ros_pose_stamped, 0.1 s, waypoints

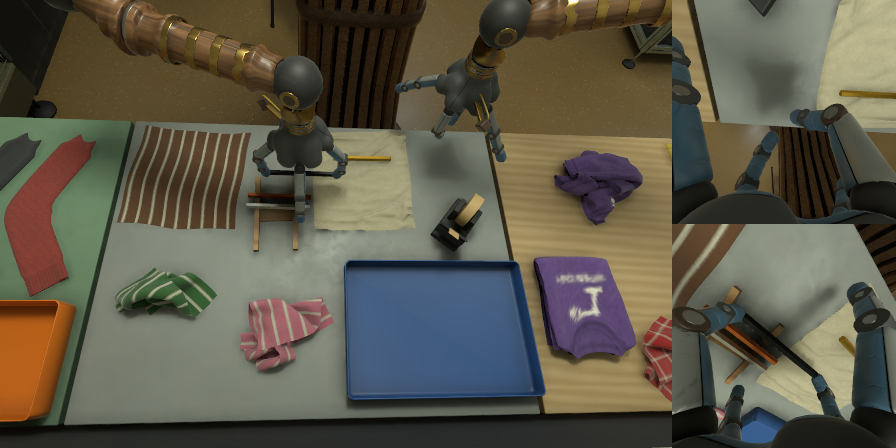R 462 -152 60, 0 0 -100, 0 100 0, 144, tips 0 -83 179, 117 0 177, 0 81 179, -116 0 177. L 348 193 106, 0 0 -100, 76 -65 0, 32, tips 0 26 179, 146 0 157, 0 -26 179, -146 0 157. Base. Camera 890 -125 800, -37 7 -93, 1 100 7
right_pose: {position: {x: 0.4615, y: -0.1521, z: 0.0604}, orientation: {x: 0.000, y: 1.000, z: 0.002, w: 0.002}}
right_gripper: {position: 0.1444}
right_thumb: {thumb_x: 0.0000, thumb_y: -0.0827, thumb_z: 0.1788}
right_index: {index_x: 0.1170, index_y: 0.0000, index_z: 0.1770}
right_middle: {middle_x: 0.0001, middle_y: 0.0812, middle_z: 0.1792}
right_ring: {ring_x: -0.1158, ring_y: 0.0001, ring_z: 0.1766}
left_pose: {position: {x: 0.3484, y: 0.1935, z: 0.1057}, orientation: {x: -0.908, y: -0.419, z: 0.000, w: 0.001}}
left_gripper: {position: 0.0315}
left_thumb: {thumb_x: 0.0000, thumb_y: 0.0256, thumb_z: 0.1786}
left_index: {index_x: 0.1463, index_y: 0.0000, index_z: 0.1573}
left_middle: {middle_x: -0.0001, middle_y: -0.0256, middle_z: 0.1788}
left_ring: {ring_x: -0.1459, ring_y: 0.0000, ring_z: 0.1572}
base: {forward: 0.0000, left: 0.0000, turn_left: 0.000}

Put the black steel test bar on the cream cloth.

right_pose: {position: {x: 0.4320, y: -0.0719, z: 0.0604}, orientation: {x: -0.001, y: 1.000, z: 0.002, w: 0.002}}
right_gripper: {position: 0.1301}
right_thumb: {thumb_x: 0.0000, thumb_y: -0.0690, thumb_z: 0.1785}
right_index: {index_x: 0.1165, index_y: 0.0000, index_z: 0.1772}
right_middle: {middle_x: 0.0001, middle_y: 0.0616, middle_z: 0.1784}
right_ring: {ring_x: -0.1157, ring_y: 0.0001, ring_z: 0.1767}
left_pose: {position: {x: 0.3483, y: 0.1944, z: 0.1054}, orientation: {x: -0.908, y: -0.419, z: 0.000, w: 0.001}}
left_gripper: {position: 0.0309}
left_thumb: {thumb_x: 0.0000, thumb_y: 0.0257, thumb_z: 0.1786}
left_index: {index_x: 0.1463, index_y: 0.0000, index_z: 0.1575}
left_middle: {middle_x: -0.0002, middle_y: -0.0254, middle_z: 0.1790}
left_ring: {ring_x: -0.1460, ring_y: 0.0000, ring_z: 0.1571}
base: {forward: 0.0002, left: -0.0006, turn_left: 0.000}
